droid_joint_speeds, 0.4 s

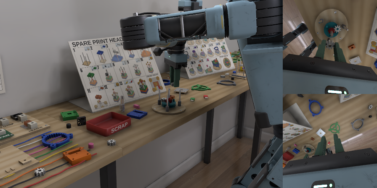R joints 125 71 -87 115 -77 104 -100, 401 -364 298, 1 0 -100, -57 -82 -1, 23. L joints 101 13 -94 111 -100 88 -38, 354 -12 108, 0 0 -100, 68 -73 0, 25. Torso joints 465. Base. Camera -1 1096 429, 39 -87 -30, -91 -41 0

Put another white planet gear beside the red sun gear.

[0.00, 0.00, 0.00, 0.00, 0.00, 0.00, 0.00, 0.79, -0.12, -0.02, -0.11, -0.08, -0.16, -0.10, -0.04, 1.00, 0.000, 0.000, 0.000, 0.000]
